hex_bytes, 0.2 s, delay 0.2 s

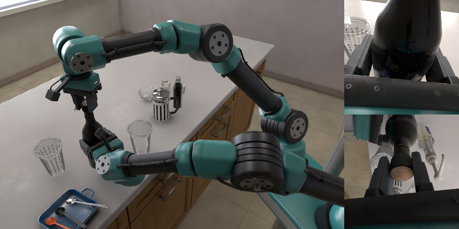R -254 469 652, 1 100 1, -96 1 28, 31. L -254 612 653, -69 1 72, 72 0 69, 75. Camera 783, 0 61 79, 100 -1 0

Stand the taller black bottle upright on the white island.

80180180E7FA7FC444FFF8008008008008008004DE
